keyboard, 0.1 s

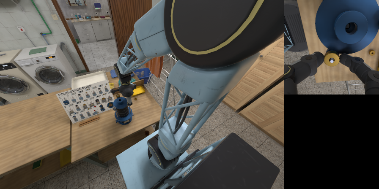R -102 564 455, 0 100 0, -31 0 95, 27, tips 0 -26 176, 30 124 157, 0 24 179, -30 125 157. Base. Camera 1631, 0 73 68, 100 0 0

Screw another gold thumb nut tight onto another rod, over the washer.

> e1 x17 thumb 0 2 -3 index 0 -4 3 middle 0 -8 -5 ring 0 -4 3
